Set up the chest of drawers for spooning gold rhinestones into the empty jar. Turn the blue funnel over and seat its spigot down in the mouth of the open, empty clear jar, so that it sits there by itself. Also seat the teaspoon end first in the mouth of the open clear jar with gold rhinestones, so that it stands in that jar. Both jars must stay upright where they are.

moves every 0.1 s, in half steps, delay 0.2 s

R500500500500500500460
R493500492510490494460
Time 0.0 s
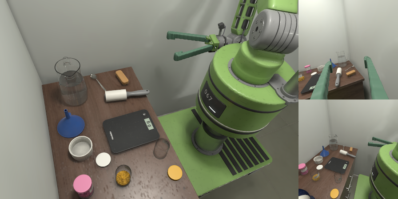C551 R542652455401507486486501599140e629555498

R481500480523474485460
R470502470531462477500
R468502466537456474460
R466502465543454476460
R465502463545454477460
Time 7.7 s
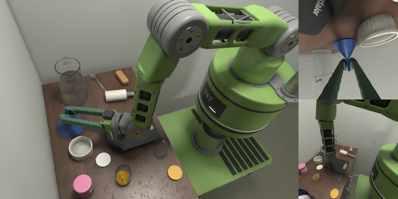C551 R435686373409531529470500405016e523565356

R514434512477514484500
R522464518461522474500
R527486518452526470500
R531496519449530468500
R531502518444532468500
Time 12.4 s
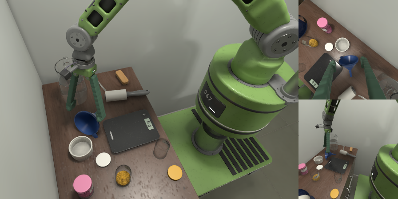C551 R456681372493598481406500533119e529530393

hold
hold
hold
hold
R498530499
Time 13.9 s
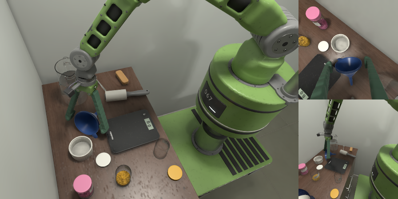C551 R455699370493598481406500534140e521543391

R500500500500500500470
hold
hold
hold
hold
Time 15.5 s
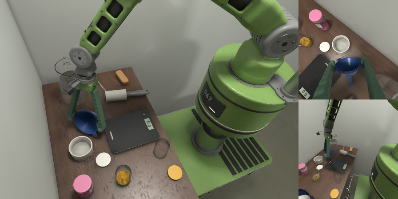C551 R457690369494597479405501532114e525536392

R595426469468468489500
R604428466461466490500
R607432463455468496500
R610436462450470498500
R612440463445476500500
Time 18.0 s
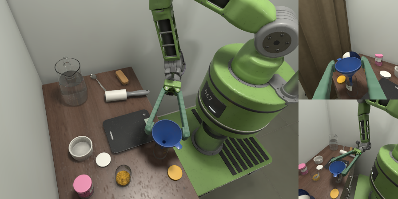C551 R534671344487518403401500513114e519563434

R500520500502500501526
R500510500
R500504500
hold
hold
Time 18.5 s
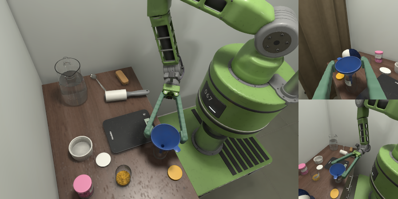C551 R534675344487519403401500513116e518567434

hold
hold
hold
hold
hold
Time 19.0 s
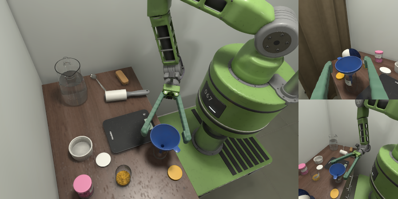C551 R534675344487519403401500513140e518567434

R499464515
R492430534503496504460
R468442560511486514460
R443476579520478523460
R427502589526472524500
R424516592532470525460
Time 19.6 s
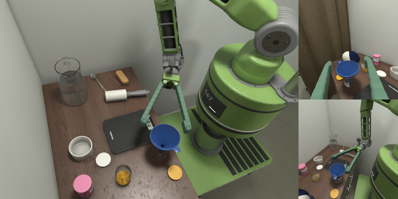C551 R530665354492525403401492506137e527546438

R422524591538470523460
R422528591539472521460
R423530589540474518460
R423530589541476516460
R423534589542478514460
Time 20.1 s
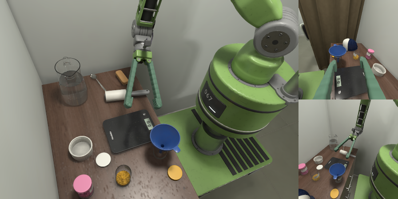C551 R509670379510554417407475473099e532534434

R423538589543482512460
R424540587541484511460
R426542586541486511460
R426546588539488510462
R426548586539490510500
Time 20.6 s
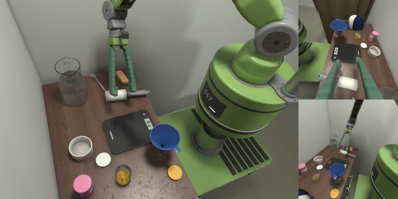C551 R488679404516582446418481447059e530535429

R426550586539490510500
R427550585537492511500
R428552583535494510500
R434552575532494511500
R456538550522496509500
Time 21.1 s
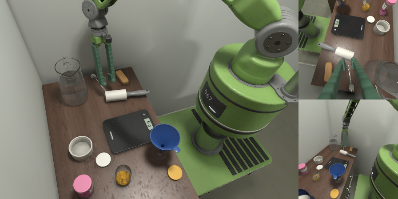C551 R467691429511597478424494435025e523546427

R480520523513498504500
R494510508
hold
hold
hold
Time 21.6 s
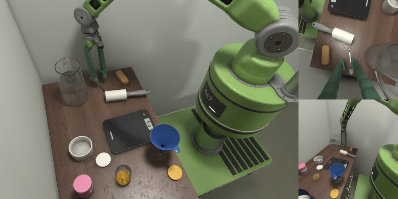C551 R458698439507599492426500433025e521550426

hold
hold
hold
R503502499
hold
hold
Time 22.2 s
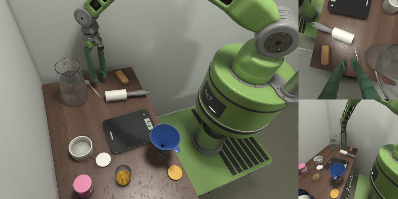C551 R459698439507599493426500433025e521550426

hold
R479494501500474513475
R458490499503446526500
R449490499507432530500
R445496500512428530500
R445508500515430529500
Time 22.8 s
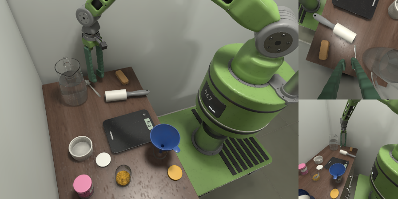C551 R453697438496600495447494415025e522546425

R450516498518436527500
R467528495514458518500
R483534494506480510500
R493532496
R496522498
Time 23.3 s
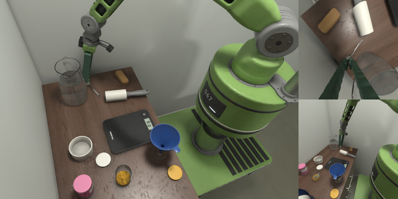C551 R441702438477597500499499400000e521548423

R500512500500500500500
R505508504
R508506511
R511506514
R512506517
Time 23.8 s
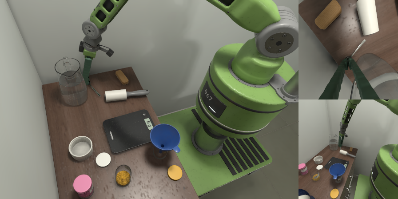C551 R440705438476597500501500400000e520550424

R513506520
R514506520
R514506518
R512506512
R510502507
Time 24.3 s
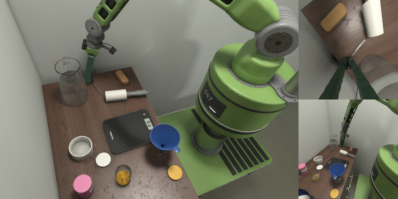C551 R443705443475597500501500400000e521549427

R512474499495510496500
R513446491491522491519
R520452481486540482500
R528482474483558476500
R530502470485564472500
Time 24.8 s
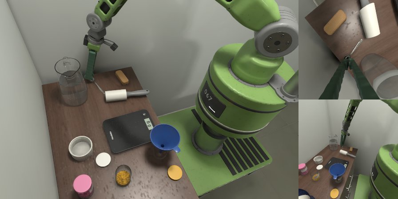C551 R445699443478598498493497400000e524545427

R532506471488564470500
R529506472494558472500
R525508477496550476500
R516506486499534484500
R508504493500518491500
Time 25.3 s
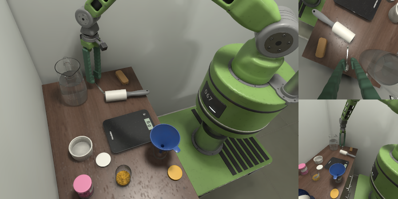C551 R454698435502600493435496424025e520550423

hold
R501500498
hold
hold
hold
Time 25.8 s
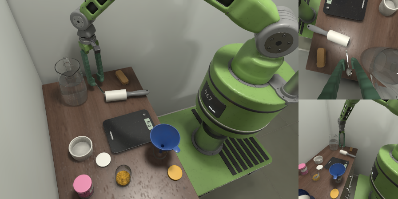C551 R456698433507599492426500433025e520551423

hold
R499498502
hold
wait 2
R501520503500502500500
R504536506
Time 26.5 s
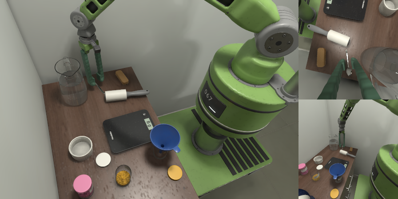C551 R456698433507599492426500432025e520551423

R505538504500502500500
R502528501
R500522500
R500518500
R500510500
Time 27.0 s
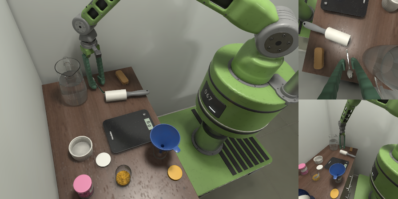C551 R456705434507599492425500434025e518556424

R500504500500500500490
R500504500500500500490
R500504500500500500490
hold
R500504500500500500477
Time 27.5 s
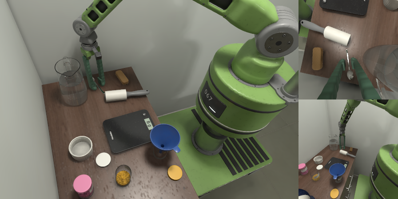C551 R456707434507599492425500434025e518557424

hold
hold
hold
hold
hold
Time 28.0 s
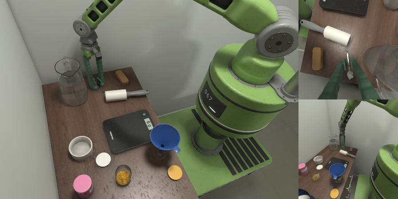C551 R456707434507600493425500434010e518557424

hold
hold
hold
hold
R501464498
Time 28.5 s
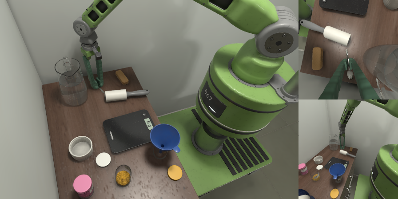C551 R456707434507600493425500434004e518557424

R501424494498500499500
R510404471490504497500
R521412443480508495500
R528432416472512493500
R535450397464516491500
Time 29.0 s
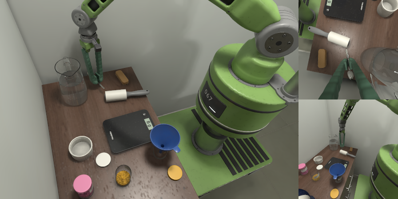C551 R458692430507599488424497435004e523544422

R538462387460518491500
R538464387458520490500
R538466387458520490500
R538466385456520490500
R538468385456520490500
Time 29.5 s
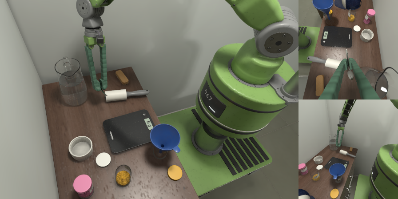C551 R467679401509589456414485451004e527536421

R538472385457520488500
R538474385458522486500
R538476385458522486500
R538478385461522485500
R538480385463522484500
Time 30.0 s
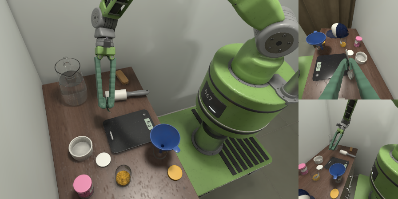C551 R477671373506569428406480474004e527536420

R539484383466522483500
R538486385468520484500
R538488385471520486500
R538492385478518487500
R538494387481516489500
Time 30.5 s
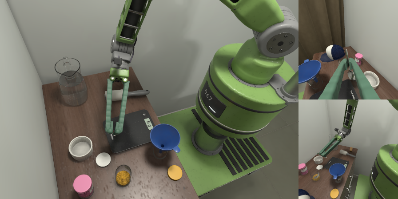C551 R489666338496540408400491500004e522542409

R535496397485514490500
R525500430491508496500
R514502467495504497500
R505502489
hold
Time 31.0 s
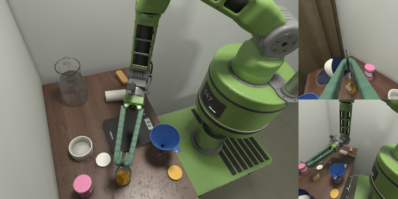C551 R497665313488528405401500513004e520546393

hold
hold
R503528499506500501500
R506554496512500499500
R504558495
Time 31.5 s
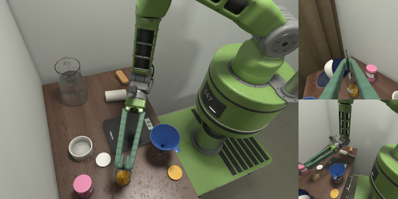C551 R497665312487528405401500513004e519547392

R501548498
R500538500
R500528500
R500522500
R502518501502500501514
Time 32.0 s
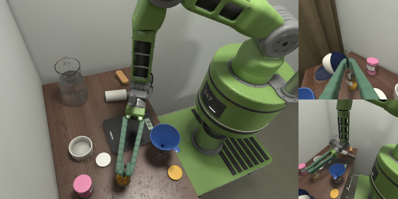C551 R498679312488532406401500513004e516557390

R500510500
hold
hold
hold
hold
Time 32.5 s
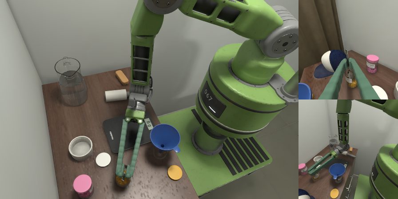C551 R498682312488533406401500513005e515559390

hold
hold
hold
hold
hold
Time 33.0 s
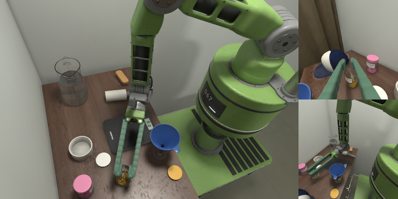C551 R498682312488533406401500513020e515558390

hold
R506470538
R510436576500500500540
R510404583498500499540
R509394563498500499540
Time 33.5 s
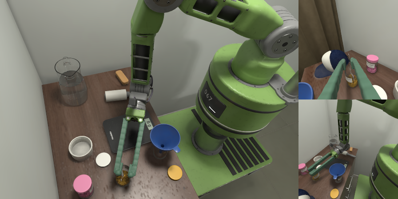C551 R499680315487533406401500513020e516556393

R505422536500498500540
R503460517500498500540
R500488504498498499540
R500498500498498499535
hold
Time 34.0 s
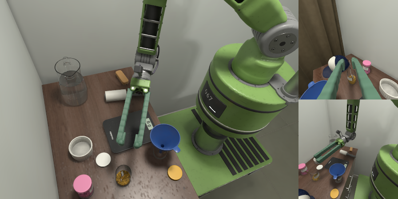C551 R501658329487533406401500514039e525536406

R500500500500500500500
R500500500
hold
hold
hold
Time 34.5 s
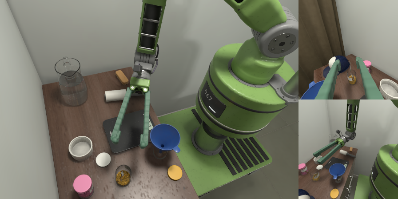C551 R501658329487533406401500513070e525536406

hold
hold
hold
hold
hold
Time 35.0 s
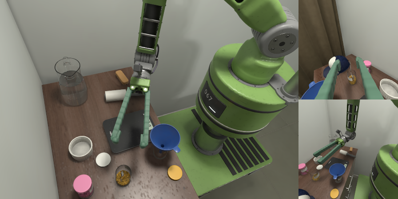C551 R501658329487532406401500513070e525536406

hold
hold
hold
hold
hold
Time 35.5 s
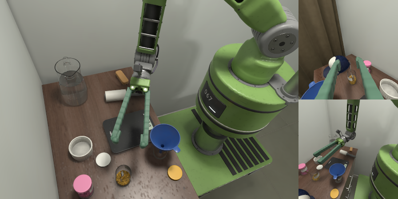C551 R501658329487533406401500513070e525536406

hold
hold
hold
hold
hold
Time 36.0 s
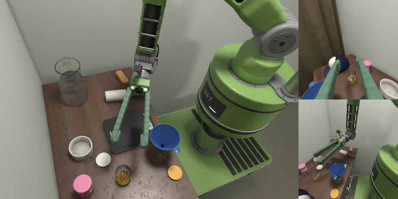C551 R501658329487533406401500513070e525536406

done
